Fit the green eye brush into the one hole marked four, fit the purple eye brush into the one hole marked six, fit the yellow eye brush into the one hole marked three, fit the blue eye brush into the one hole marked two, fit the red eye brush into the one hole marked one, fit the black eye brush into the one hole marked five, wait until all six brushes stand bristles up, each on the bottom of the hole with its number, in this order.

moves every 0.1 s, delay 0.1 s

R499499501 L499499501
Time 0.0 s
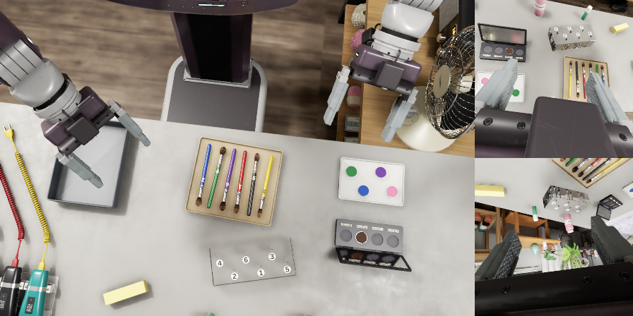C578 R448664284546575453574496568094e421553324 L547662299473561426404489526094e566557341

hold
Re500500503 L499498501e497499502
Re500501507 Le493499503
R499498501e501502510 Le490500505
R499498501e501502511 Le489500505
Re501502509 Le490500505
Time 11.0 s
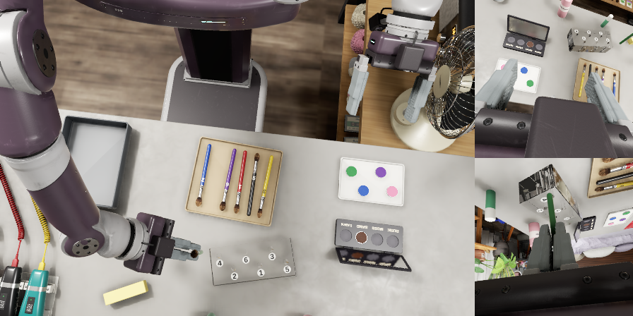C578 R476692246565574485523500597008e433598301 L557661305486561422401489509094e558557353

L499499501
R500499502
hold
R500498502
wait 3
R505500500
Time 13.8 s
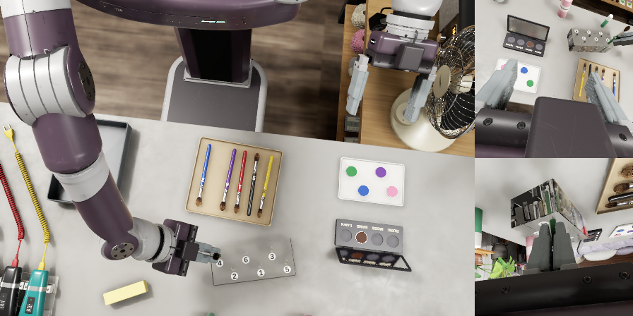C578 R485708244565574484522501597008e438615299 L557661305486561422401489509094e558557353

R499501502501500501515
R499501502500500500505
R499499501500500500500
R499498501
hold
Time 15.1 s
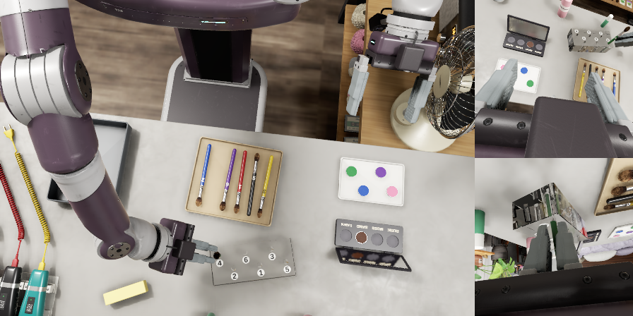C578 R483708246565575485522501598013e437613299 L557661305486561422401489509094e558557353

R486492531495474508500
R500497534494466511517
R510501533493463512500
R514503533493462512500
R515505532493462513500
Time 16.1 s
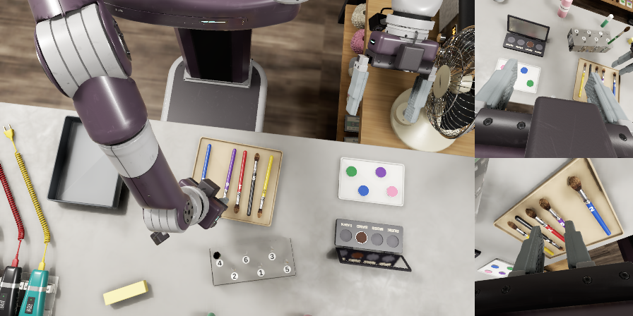C578 R487710276524595520418509556030e454603306 L557661305486561422401489509094e557557353

R507509519495476508500
R504507514496483506500
R501504507498491503500
R500501503
hold
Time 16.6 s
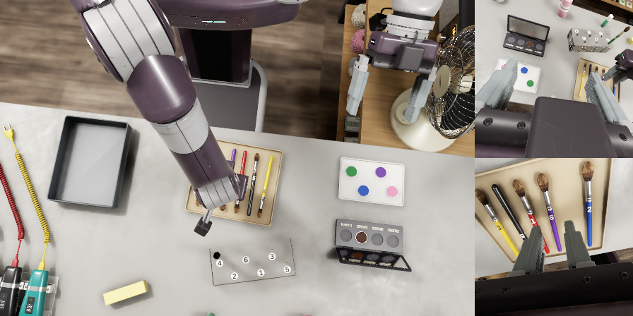C578 R491714284504598518402500520030e465605311 L557661305486561422401489509094e557557353

hold
R500505505500500500488
R502511508
R502515509
R501515507
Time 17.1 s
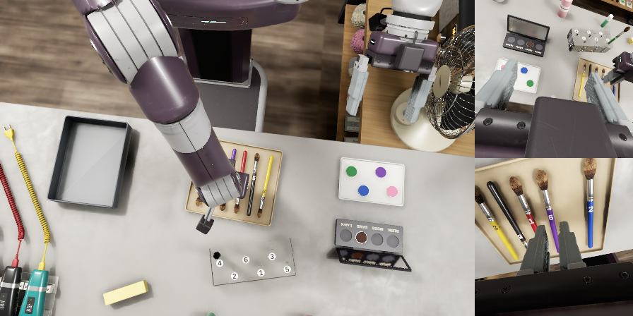C578 R491716285503598518402500520017e466607311 L557661305486561422401489509094e557557353

R500514505
R500511503
R500507502
R499504501
hold
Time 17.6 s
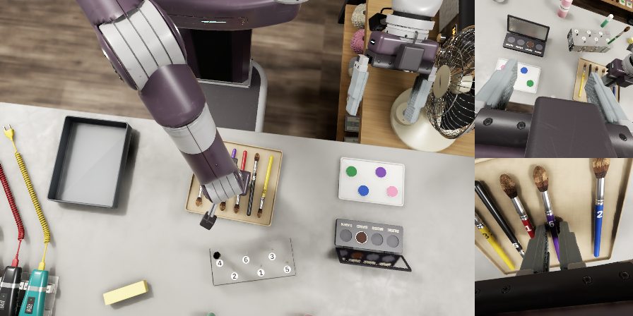C578 R492723287503598518402500520018e467612311 L557661305486561422401489509094e557557353

hold
R500499501500500500482
hold
hold
hold
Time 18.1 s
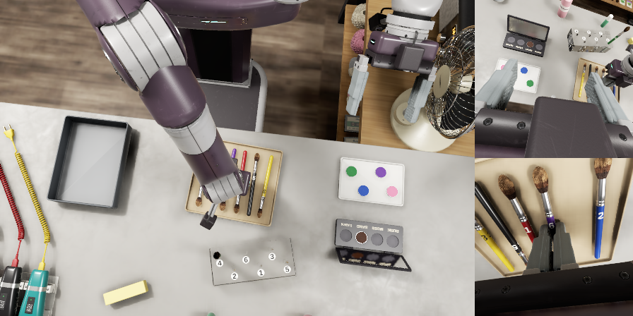C578 R492724288503598518402500520008e467613311 L557661305486561422401489509094e557557353

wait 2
R499492500
R499484500498499499500
R499473496492493498500e502466504 Le500500500
R499465492485486498500
R499465488479480497500
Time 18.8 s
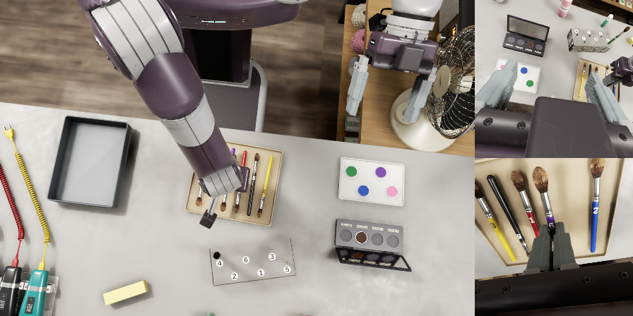C578 R492716286505599510401503513008e467605312 L557661305486561422401489509094e557557353

R499473486476477495500
R500478483476476493500
R500480481476477492500e487484512 Le501500500
R500481480477479491500
R500482480479481489500
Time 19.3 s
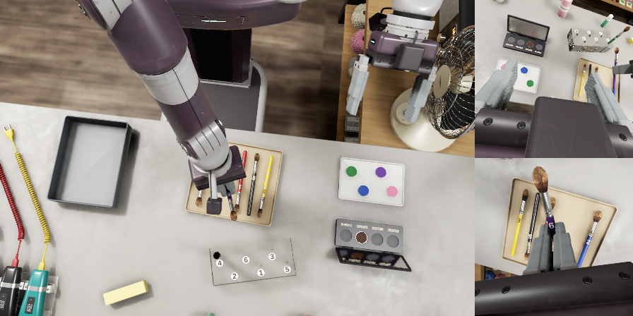C578 R492703277519594472405510470008e464588319 L557661305486561422401489509094e558557353

R500484478480482488500
R500486478480483486500
R500486476479485485500
R500487476479486484500
R500489475478486482500
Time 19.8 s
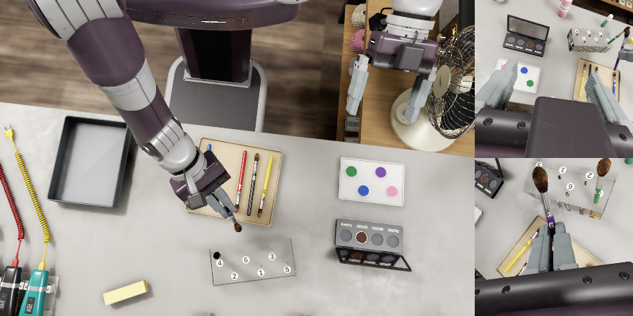C578 R493695265550571451423512438008e454589316 L557661305486561422401489509094e558557353

R500490475477486481500
R500492477477488481500
R499494479478490483500
R498497483482492486500
R498499488486494490500
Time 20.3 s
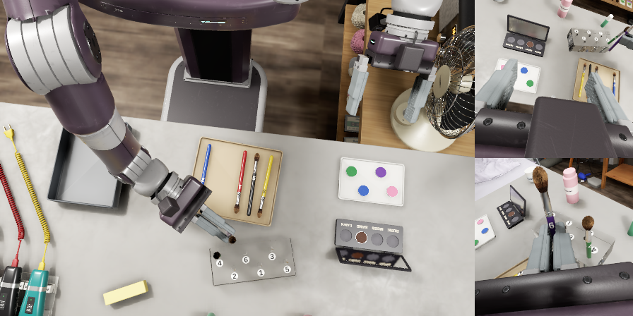C578 R494691254577534446441505420008e442607307 L557661305486561422401489509094e558557353

R498499494492498494500e492524510 Le501500500
R498499499497500498500
hold
hold
hold
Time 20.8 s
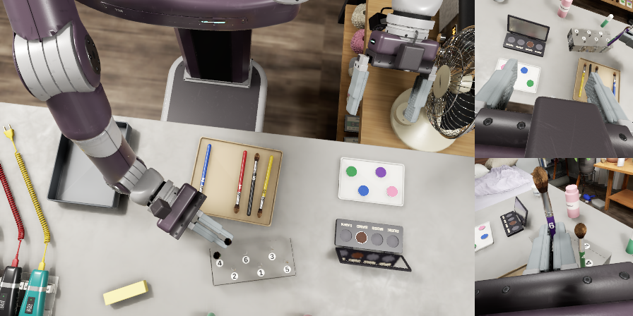C578 R493690251582520447446500416008e439617309 L557661305486561422401489509094e558557353

hold
R499500500
hold
hold
hold
R505499497
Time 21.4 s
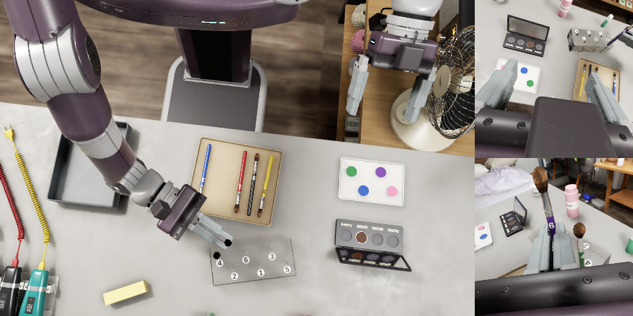C578 R493691251582520447445500416008e439617309 L557661305486561422401489509094e558557353

R511500494
R515501492
R514502492499500500500
R511504494
R507505496
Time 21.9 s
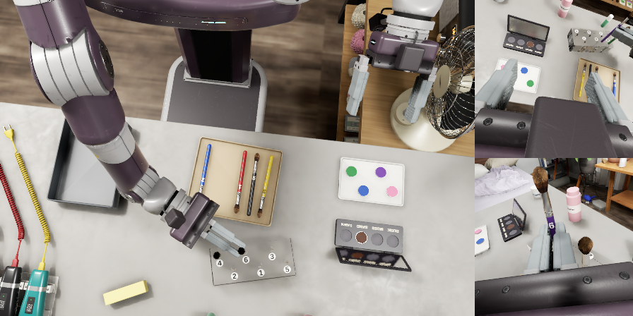C578 R500692247582519447446499416008e442620308 L557661305486561422401489509094e558557353

R503506498
R500507500
R499508501
R499509502
R499510501
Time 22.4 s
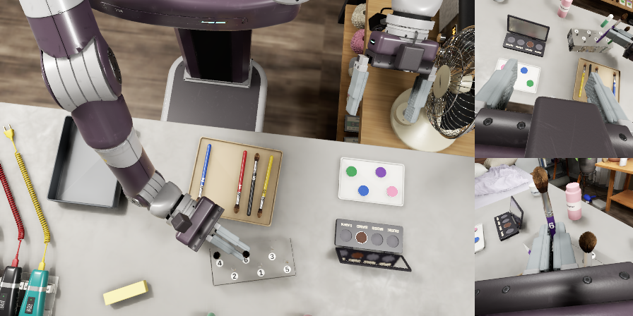C578 R501696245582519447446499416008e443625308 L557661305486561422401489509094e558557353

R499513501
R499514501
R499515501
R499514501
R499511501
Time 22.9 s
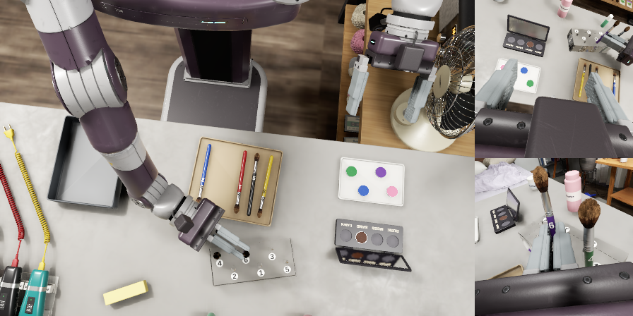C578 R501704245582519447446499416008e443632308 L557661305486561422401489509094e558557353

R499507502
R499504501
hold
hold
hold
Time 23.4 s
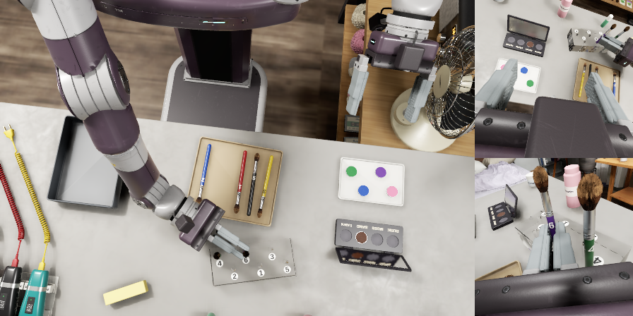C578 R501707245582519447446499416008e443636309 L557661305486561422401489509094e558557353

R499500501500500500514
R499500501500500500505
hold
hold
hold
hold
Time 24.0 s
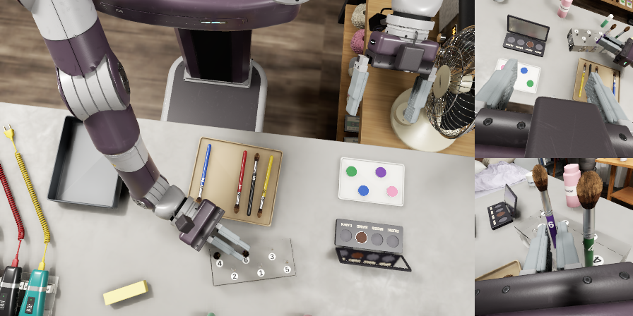C578 R501707245582519447446499416013e443637309 L557661305486561422401489509094e558557353

hold
hold
R500499502
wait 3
R494496504502501501500
R488494508505502501500
R482492512507503502500
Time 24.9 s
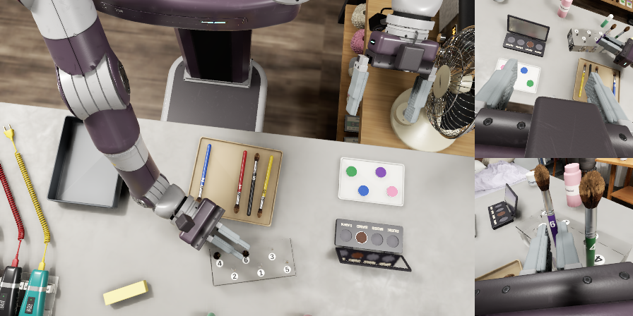C578 R501707246582520446445500416013e443635309 L557661305486561422401489509094e558557353

R477490515508503502500
R472487518510504502500
R471487522512506504500
R482491525517508509500
R495496527522509514500
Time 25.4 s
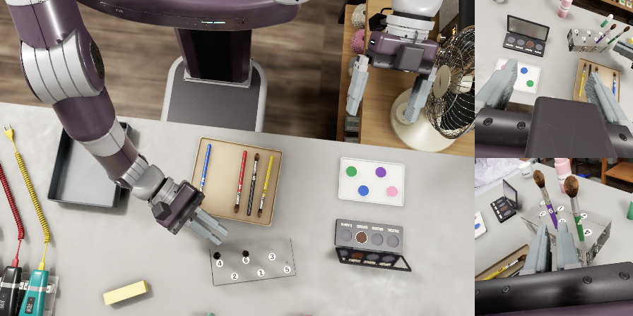C578 R488701254576533444439511422013e438618309 L557661305486561422401489509094e558557353

R507501525523509517500
R512504520522510518517
R515506516520511517500
R515506515519512516500
R516506514518513515500
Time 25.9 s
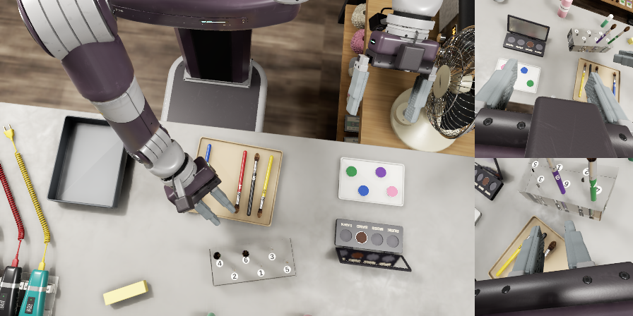C578 R491702265552571452422518440030e450598316 L558661305486561422401489509094e558557353

R516506513517515514500
R517506513517516512500
R517506513517518511500
R516508512517519510500
R517509512518520509500
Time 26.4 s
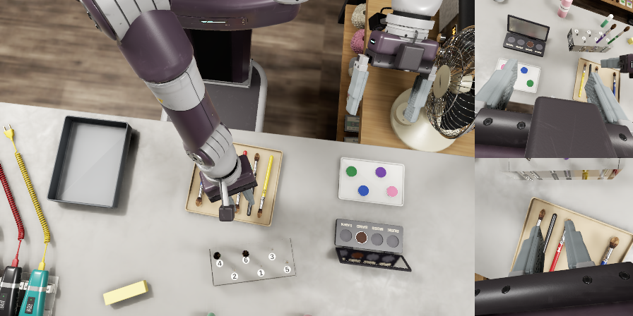C578 R501706272522592469405512470030e466594319 L557661305486561422401489509094e558557353

R516509512519521507500
R515508512519521505500
R513508512518519504500
R511508511517516503500
R508507509513513501500
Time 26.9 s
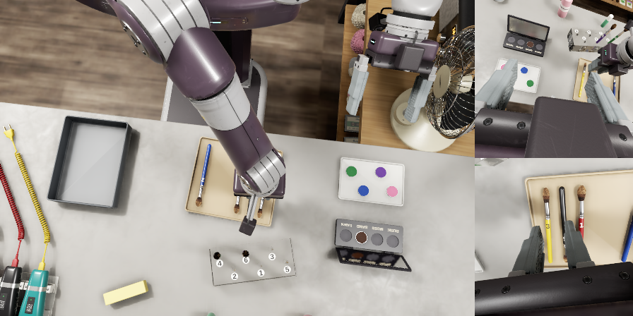C578 R509711278504600498401504510030e475606317 L557661305486561422401489509094e558557353

R505505506509509500500
R502503503505505500500
hold
hold
hold
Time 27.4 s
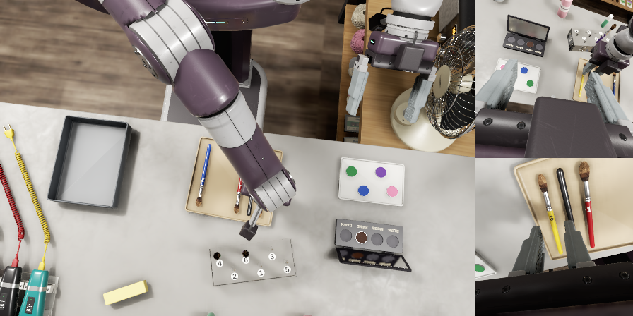C578 R512714280503599512403500525030e475615315 L557661305486561422401489509094e558557353

R500505505500500500487
R502512508
R502516509500499500500
R501516507
R500514505
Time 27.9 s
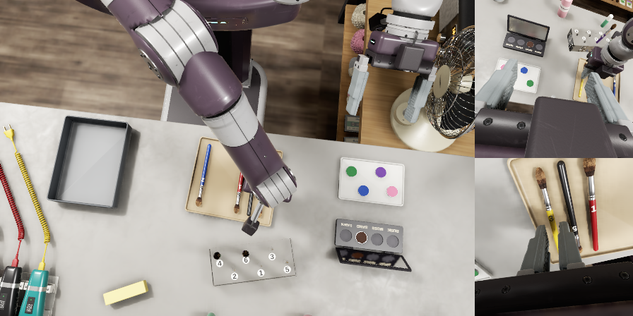C578 R513719283502599513403499524017e476618316 L557661305486561422401489509094e558557353

R500511503
R500507502
R500504501
hold
R499500501
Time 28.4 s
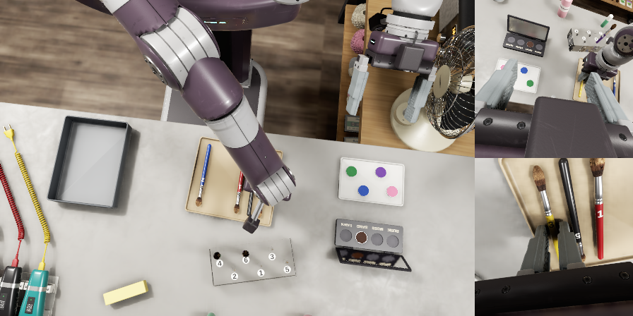C578 R514724284503599513403499524017e476624316 L557661305486561422401489509094e558557353

R499499501499500499483
hold
R499499501500500500500
hold
hold
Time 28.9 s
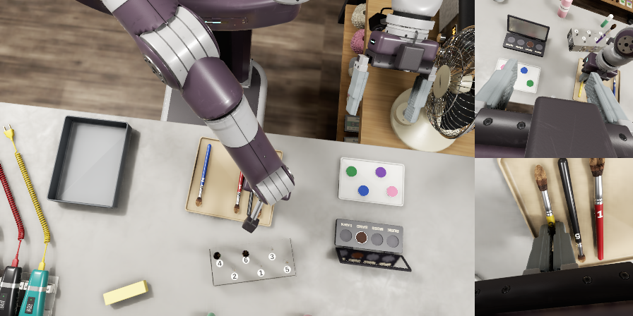C578 R514724284503599512403500524008e476623316 L557661305486561422401489509094e558557353

hold
R499493501
R499485500499499500500
R499474497494494499500
R498467494488488497500
R497468492484483495500
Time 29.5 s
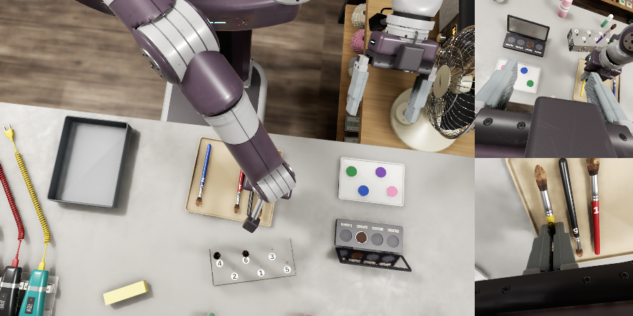C578 R514719283503600509402502520008e477616317 L557661305486561422401489509094e558557353

R497475490481480494500
R496480488480480493500
R496481487480480492500
R496482486480480491500
R496483486480481491500
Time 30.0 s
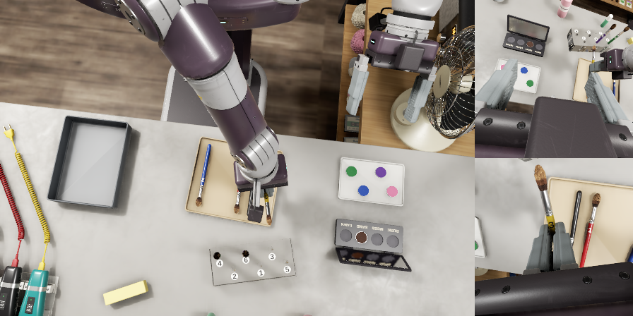C578 R512706277517596478402514483008e473596321 L557661305486561422401489509094e558557353

R497484485481482490500
R496485484481483489500
R496486483481484488500
R496487482481485487500
R496488482480486486500
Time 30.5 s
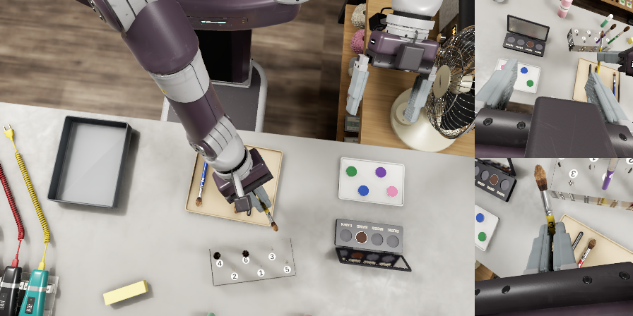C578 R511698269544579457417518447008e465592320 L557661305486561422401489509094e558557353

R496488482479488485500
R495489481478489484500
R495490481477489483500
R495492482477490483500
R495494483478492484500
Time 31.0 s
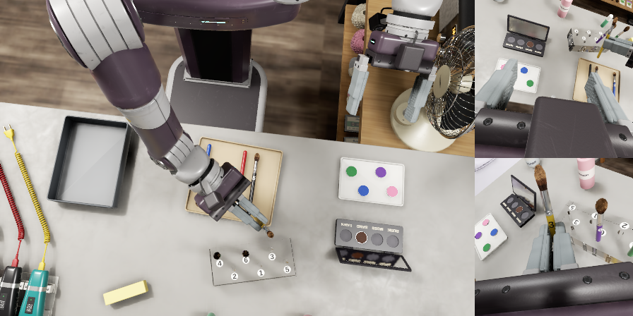C578 R509692259572544446436512424008e455603313 L557661305486561422401489509094e558557353

R495497487482494487500
R496499491486496491500
R498499496492498495500
R499499499497500498500e495511509 Le501500500
hold
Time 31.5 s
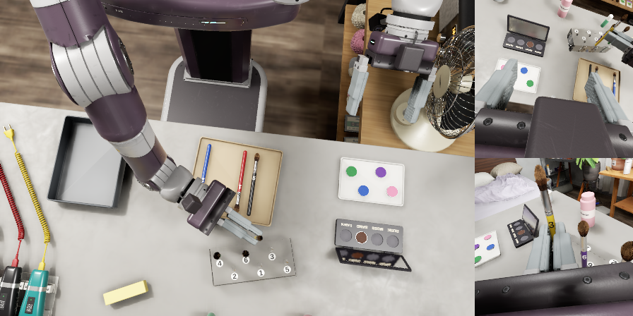C578 R507691253583513447446500416008e449620308 L557661305486561422401489509094e558557353

hold
hold
R505500497
R511500493
R514501491
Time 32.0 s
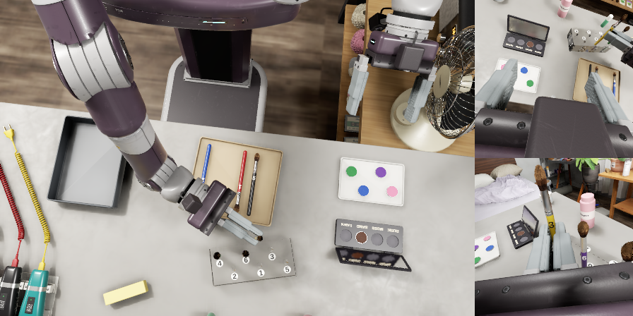C578 R508691252583513446446500416008e449622311 L557661305486561422401489509094e558557353

R514503492
R511504494
R507505496
R503506498
R500508500
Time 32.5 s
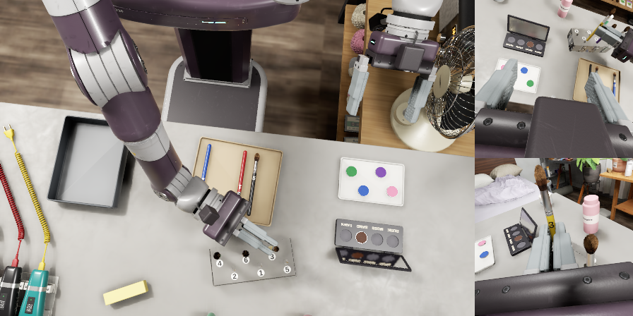C578 R515692248583513446446500416008e452627311 L557661305486561422401489509094e558557353

R499508501
R499509502
R499510501
R499513501
R499514501
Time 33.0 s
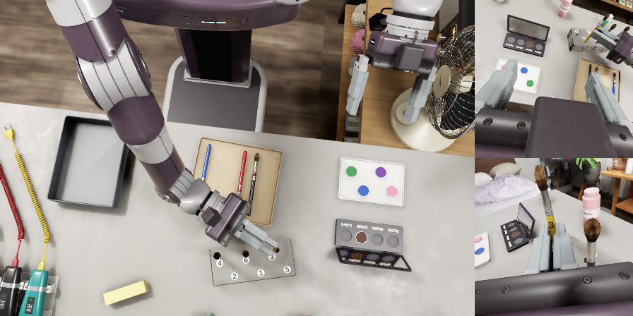C578 R515698247583513446446500416008e452632311 L557661305486561422401489509094e558557353

R499515502
R499514502
R499511501
R499507501
R499504501
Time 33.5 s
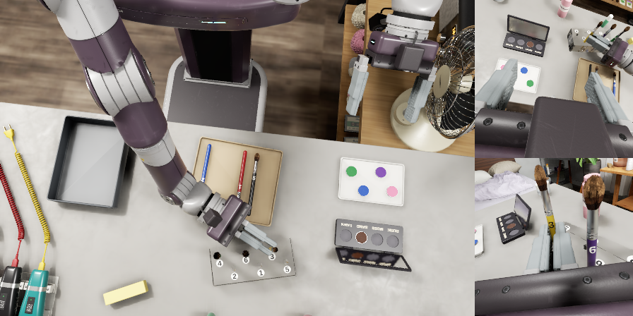C578 R515706247583513446446500416008e452640312 L557661305486561422401489509094e558557353

hold
hold
hold
R499501501500500500514
R499501501500500500505
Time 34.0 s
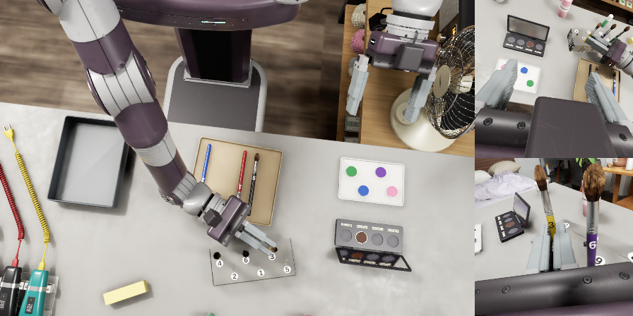C578 R515707247583512446446500416008e452642312 L557661305486561422401489509094e558557353

hold
hold
hold
hold
R494497505503501501500
R488494508505501502500
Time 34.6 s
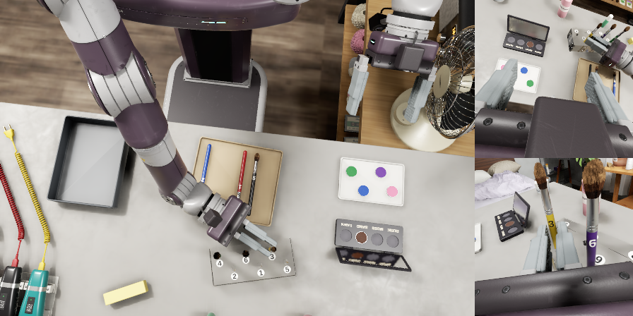C578 R515707248583513446446500416013e452642312 L557661305486561422401489509094e558557353

R483491511507502503500
R478490514509503504500
R472487518511504505500
R469486521512505506500
R470488522516507511500
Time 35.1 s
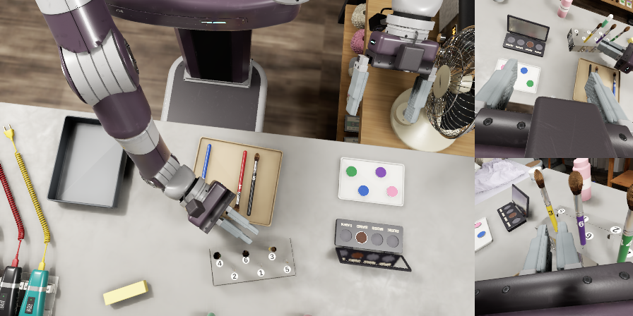C578 R505703254579526445441508420013e449626311 L557661305486561422401489509094e558557353

R474493521520510517500
R479497520521512520500
R482500520521512521517
R484502520521512520500
R485503520520512519500
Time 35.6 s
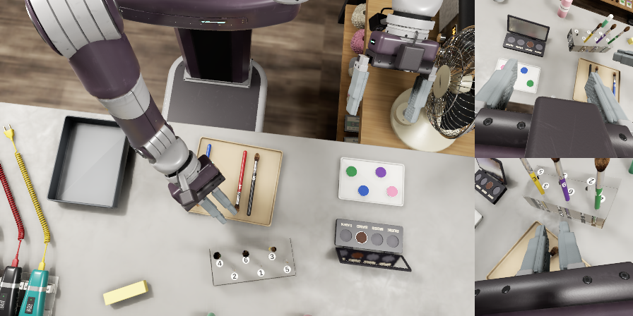C578 R492701265553567448423513438029e450600316 L557661305486561422401489509094e558557353

R485505519520513517500
R486506519521514516500
R488506519521515514500
R489507517520515512500
R488508517521516511500
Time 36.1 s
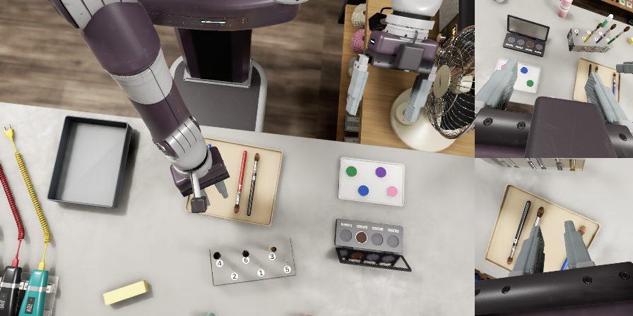C578 R485704275520593469407508463030e457589319 L557661305486561422401489509094e558557353

R488510518523517510500
R489510518525518507500
R489510518525519506500
R491510517525519504500
R492509514523517502500
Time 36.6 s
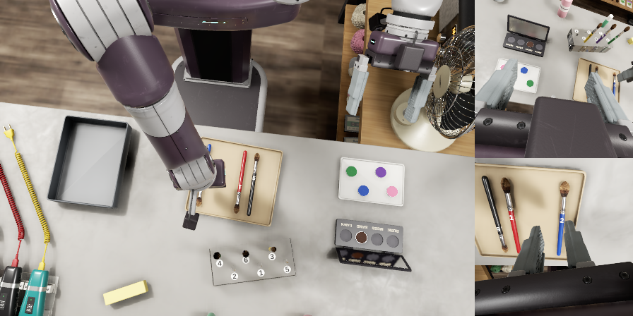C578 R480709283503600504400503494030e460593312 L557661305486561422401489509094e558557353

R493507511518514500500
R495505508513510500500
R497503505508505500500
hold
hold
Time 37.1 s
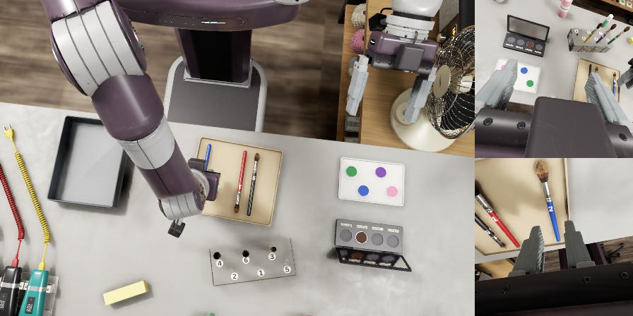C578 R477713288505594533401500516030e457604306 L557661305486561422401489509094e558557353

hold
hold
hold
R498500501
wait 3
R500506506500501500488
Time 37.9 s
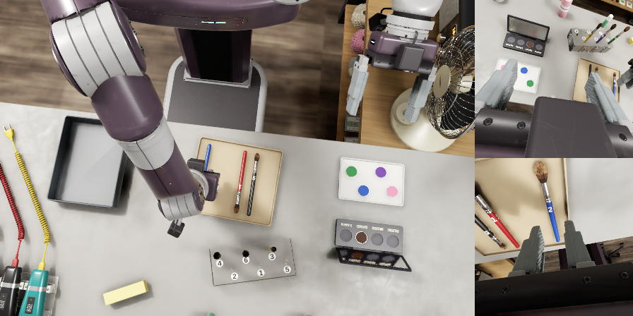C578 R477713288505594533401500516030e457604306 L557661305486561422401489509094e558557353

R501512510
R502516511
R502515508
R500514506
R499511504
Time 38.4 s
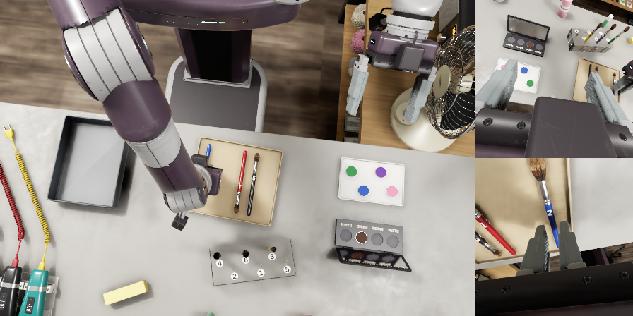C578 R478720292505594533401499517018e458608306 L557661305486561422401489509094e558557353

R499507502
R500505501
hold
hold
R499499501499500500482
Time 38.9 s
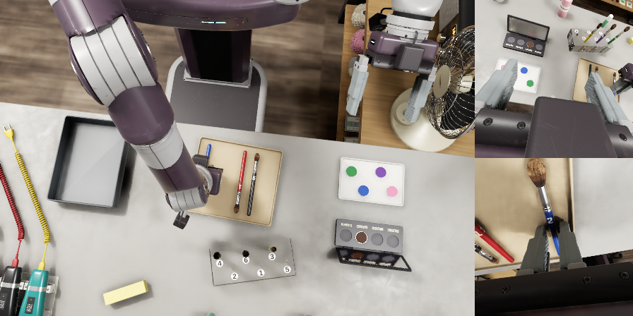C578 R478724292505594533401500517018e458612306 L557661305486561422401489509094e558557353

hold
hold
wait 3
R499492501
R499483499499499500500
R501471494495495505500
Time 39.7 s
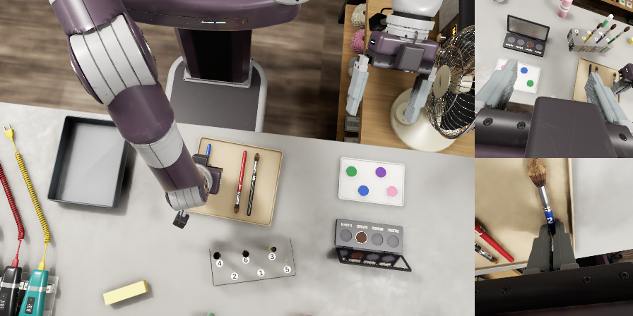C578 R478723292505594532401500517008e458610306 L557661305486561422401489509094e558557353

R503464490491492512500
R505467486486490518500
R505475484483488520500
R505482483480488520500
R505484482478489519500
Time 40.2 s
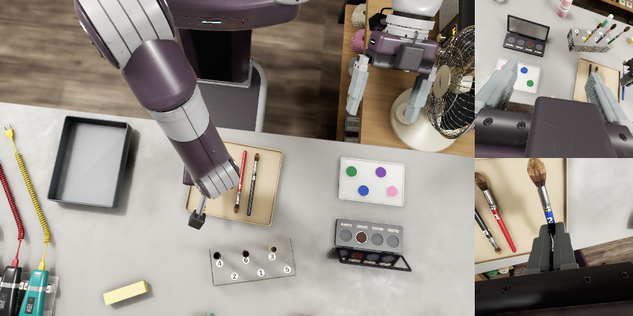C578 R480708287481597513402480505008e467598313 L557661305486561422401489509094e558557353

R506486480476490517500
R506487479474490514500
R507488479473490511500
R507488479473489508500
R508489478473489505500
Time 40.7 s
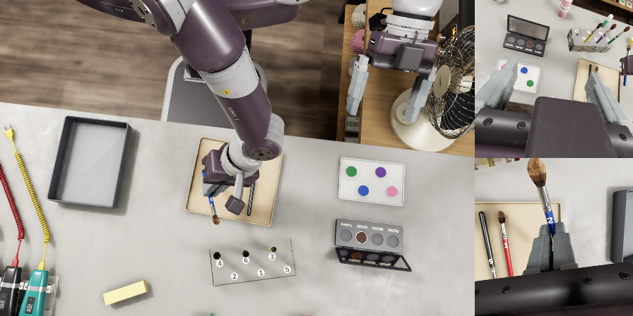C578 R483701276457585469411455503008e478598323 L557661305486561422401489509094e558557353

R508490478474489502500
R508491478475489498500
R508491478476488494500
R508492478478488491500
R508494478480488488500
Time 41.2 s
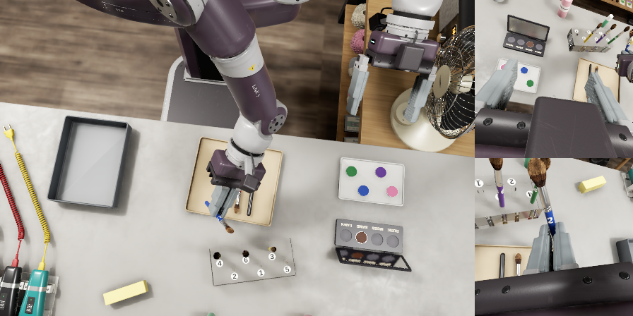C578 R487696264466560428410457506008e480602329 L557661305486561422401489509094e558557353

R509495477482488485500
R509495478484488482500
R508496479488488481500
R507498481490489481500
R505499486493491484500
